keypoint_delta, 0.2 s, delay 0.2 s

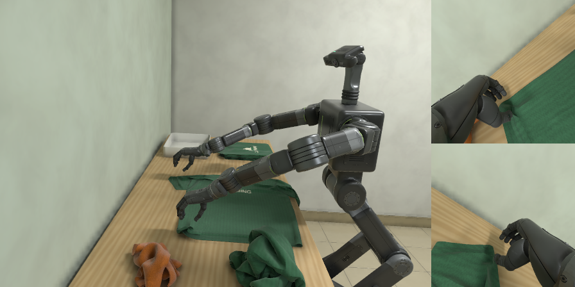R -154 602 1548, -44 90 6, -89 -44 13, 34, tips 15 22 125, 21 72 125, 4 71 125, -13 72 122, -28 74 110. L -67 612 1073, -23 97 3, 96 23 -13, 36, tips 15 -22 124, 21 -72 125, 4 -72 125, -13 -73 121, -28 -75 109. Base. Camera 678, 1 29 96, 100 -5 0

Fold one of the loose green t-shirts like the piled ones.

R514457492523507500496499515t500492500i500508500m500508500r500508500l500508500 L499464504520502496494499511t500507500i500494500m500494500r500494500l500494500 B500500500
